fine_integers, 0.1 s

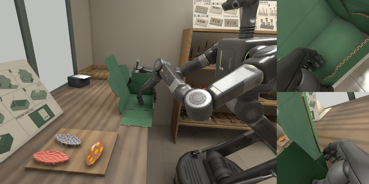R 623 -125 831, -36 83 -43, 93 37 -6, 56, tips 14 12 125, 21 84 125, 4 83 125, -12 83 121, -27 85 109. L 498 31 805, -20 4 -98, -96 17 21, 57, tips 16 -14 125, 21 -88 125, 4 -84 125, -13 -82 122, -27 -83 109. Base. Camera 505 849 1167, 6 -93 -35, -100 -8 4
62289,-12474,83123,-12033,-16989,-6873,5645,1433,1202,12501,2148,8408,12546,368,8287,12520,-1228,8288,12146,-2739,8458,10929,49834,3150,80530,19277,-23015,-2455,5663,1583,-1431,12459,2138,-8775,12497,444,-8414,12518,-1292,-8186,12158,-2726,-8314,10946,0,0,0

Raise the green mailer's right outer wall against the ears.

60278,-12149,83293,-12223,-16919,-7347,5287,1533,1502,12401,2045,8163,12547,425,8272,12524,-1228,7788,12146,-2739,8058,10929,49195,3422,79247,19077,-22749,-3193,5839,1479,-1111,12469,2138,-8375,12497,443,-8452,12516,-1297,-8042,12156,-2749,-8310,10892,3,1,-2
